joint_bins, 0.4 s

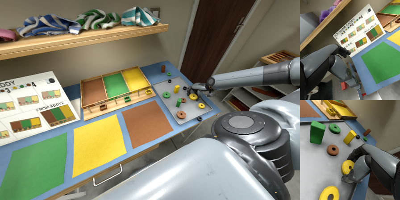R joints 50 117 -92 116 122 -9 -28, 406 -516 841, 0 1 -100, 98 21 0, 54, tips 17 7 124, 26 75 125, 6 80 125, -13 40 67. L joints -42 61 71 122 91 -86 -4, 320 566 1106, 1 0 -100, -100 1 -1, 96, tips 17 13 122, 29 -106 123, 6 -107 125, -18 -107 121. Torso joints 643. Base. Head -26 52. Camera 118 -33 1391, 56 -27 -78, -44 -90 0

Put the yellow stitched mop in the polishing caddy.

128 128 128 128 128 128 128 92 129 142 126 128 122 126 128 121 126 128 128 124 128 128 128 128 128 128 128 255 128 128 128 128 128 128 128 128 128 128 128 128 128 128 128 128 128 128
